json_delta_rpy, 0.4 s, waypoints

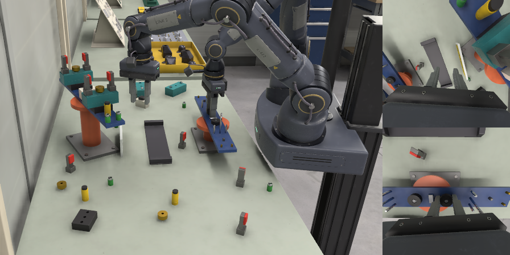R 335 -2 947, 0 0 -100, 34 -94 0, 29. L 552 141 1032, 0 0 -100, 99 -15 0, 33. Base. Camera 305 1297 1536, 7 -89 -45, -99 -10 4

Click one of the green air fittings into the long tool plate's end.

{"right": {"position": {"x": 0.0, "y": -0.9, "z": -0.4}, "rotation": {"roll": -0.3, "pitch": 0.4, "yaw": 0.0}, "grip": 0.35}, "left": {"position": {"x": 0.2, "y": -0.3, "z": -0.2}, "rotation": {"roll": 0.1, "pitch": 0.0, "yaw": 0.0}}}
